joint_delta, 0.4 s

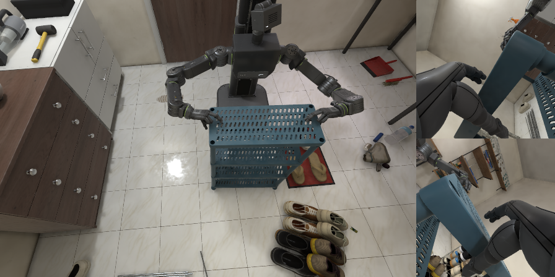R joints 83 64 -67 77 -25 63 94, 575 -263 770, 40 60 -69, 1 75 66, 81, tips 13 -10 103, 20 86 105, 6 88 105, -8 34 55, -18 33 50. L joints 62 48 -29 81 124 -70 -67, 582 214 773, 40 -60 -69, 1 76 -65, 81, tips 12 9 104, 20 -88 104, 5 -88 105, -8 -34 56, -18 -33 50. Torso joints 309. Base. Camera 1096 -267 1559, -49 -2 -87, 0 100 -3

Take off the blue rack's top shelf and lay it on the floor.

R489490496503495480488500t500500500i500502499m500500500l500500500 L496495495499496507496500t500500500i500500500m500500500r499501500l501500501
